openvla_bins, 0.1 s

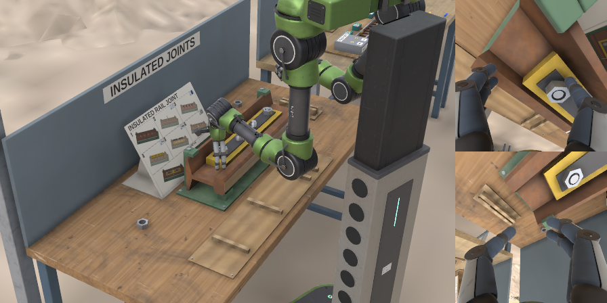R 248 -319 2665, -19 67 72, -87 22 -44, 49, tips 0 -34 146, 12 33 147, -12 32 146. L -36 17 2351, 0 84 54, -16 -53 83, 111, tips 0 65 145, 12 -63 147, -12 -63 147. Base. Camera 1415, 0 -84 -54

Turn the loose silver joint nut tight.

128 128 128 128 128 128 101 128 128 128 128 128 128 128 128 128 135 125 133 128 128 128 223 128 128 128 128 128 128 128 128 128 128 128 128
